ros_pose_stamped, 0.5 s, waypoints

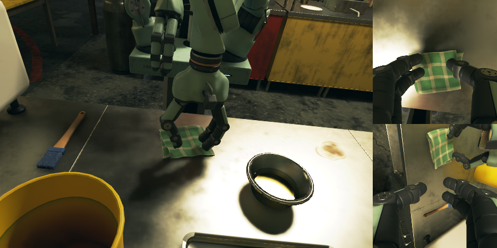R 548 -69 948, 57 -2 -82, 82 -2 57, 30, tips 0 -27 177, 15 25 178, -15 26 178. L 708 21 844, 5 -3 -100, 27 -96 4, 43, tips 0 34 177, 15 -32 178, -15 -32 178. Camera 1142 -2 1210, -80 1 -60, -5 99 9
right_pose: {position: {x: 0.5480, y: -0.0694, z: 0.9475}, orientation: {x: 0.685, y: 0.664, z: 0.208, w: 0.215}}
right_gripper: {position: 0.0300}
right_thumb: {thumb_x: 0.0000, thumb_y: -0.0271, thumb_z: 0.1767}
right_index: {index_x: 0.0152, index_y: 0.0251, index_z: 0.1780}
right_middle: {middle_x: -0.0152, middle_y: 0.0257, middle_z: 0.1778}
left_pose: {position: {x: 0.7077, y: 0.0206, z: 0.8436}, orientation: {x: 0.990, y: 0.136, z: 0.021, w: 0.018}}
left_gripper: {position: 0.0431}
left_thumb: {thumb_x: 0.0000, thumb_y: 0.0336, thumb_z: 0.1771}
left_index: {index_x: 0.0152, index_y: -0.0320, index_z: 0.1784}
left_middle: {middle_x: -0.0152, middle_y: -0.0319, middle_z: 0.1784}

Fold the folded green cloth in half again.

right_pose: {position: {x: 0.5480, y: -0.0695, z: 0.9474}, orientation: {x: 0.685, y: 0.664, z: 0.208, w: 0.215}}
right_gripper: {position: 0.0304}
right_thumb: {thumb_x: 0.0000, thumb_y: -0.0270, thumb_z: 0.1761}
right_index: {index_x: 0.0152, index_y: 0.0256, index_z: 0.1776}
right_middle: {middle_x: -0.0152, middle_y: 0.0250, middle_z: 0.1777}
left_pose: {position: {x: 0.7065, y: 0.0228, z: 0.8355}, orientation: {x: 0.982, y: 0.189, z: 0.016, w: 0.024}}
left_gripper: {position: 0.0429}
left_thumb: {thumb_x: 0.0000, thumb_y: 0.0338, thumb_z: 0.1770}
left_index: {index_x: 0.0152, index_y: -0.0321, index_z: 0.1783}
left_middle: {middle_x: -0.0152, middle_y: -0.0320, middle_z: 0.1783}
